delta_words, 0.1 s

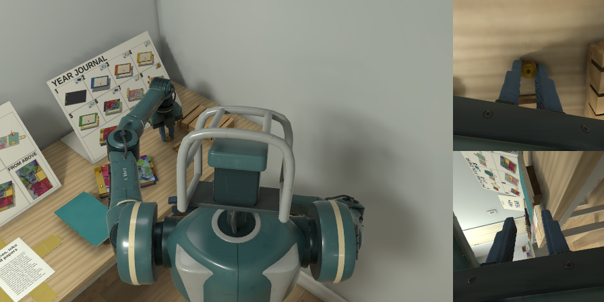R -146 1007 848, -99 17 -2, 17 98 6, 34. L -204 1055 1199, 0 100 1, 85 0 52, 19. Base. Camera 1071, 0 68 73, 100 0 0

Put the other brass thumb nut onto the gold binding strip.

L up 8 near 1 close 19 B500500500
